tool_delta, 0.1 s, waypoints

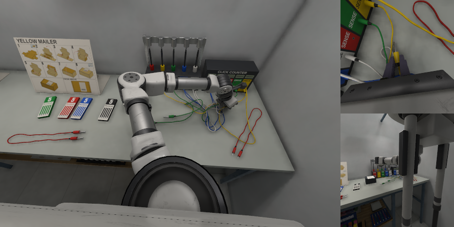R 321 555 460, 46 86 22, 44 -1 -90, 14. Base. Head 4 54. Camera 585, 0 81 59, 100 0 0

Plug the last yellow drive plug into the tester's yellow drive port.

R531499418500500502487 B500500500 E499499
